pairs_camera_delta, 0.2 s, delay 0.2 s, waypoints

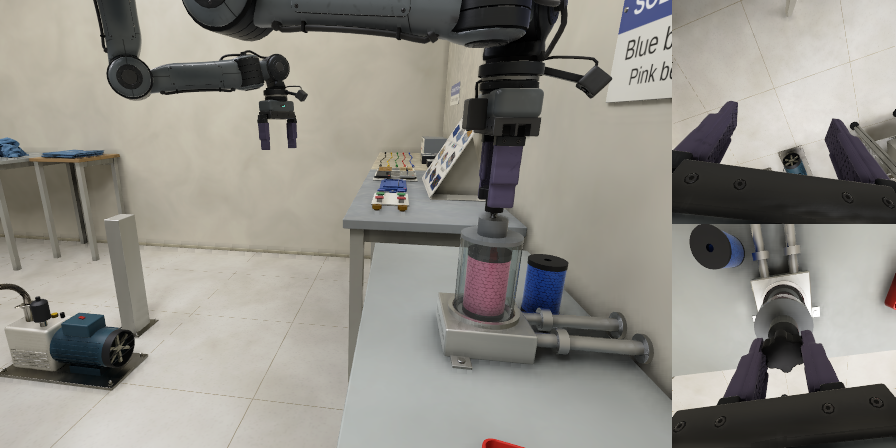R 201 -38 478, -1 96 27, -12 27 -96, 37. L -166 -231 1108, 3 97 23, -63 20 -75, 94. Base. Camera 297, 0 -96 -27

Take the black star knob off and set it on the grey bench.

R: position x=-1 y=-3 z=-1 rotation rx=+0.0 ry=-1.4 rz=-0.4 grip=-17 | L: position x=+0 y=+0 z=+0 | base forward=+0 left=+0 turn_left=+0.0
